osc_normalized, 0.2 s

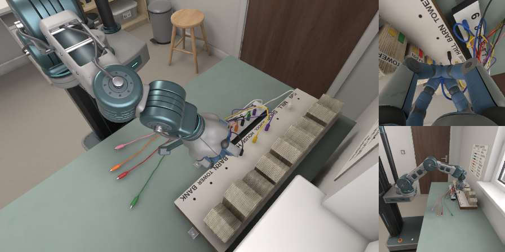R 687 -7 899, 22 45 -87, -22 89 40, 6, tips 0 -10 153, 9 0 153, 0 15 157, -16 0 156. Camera 841 -270 1404, -43 41 -80, 74 68 -5

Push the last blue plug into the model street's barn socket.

[0.032, 0.036, -0.197, 0.000, 0.000, 0.000, 1.00, 0.000, 0.000, 0.000, 0.000, 0.000, 0.000, 0.000, 0.000, 0.000, 0.000, 0.000, 0.000]
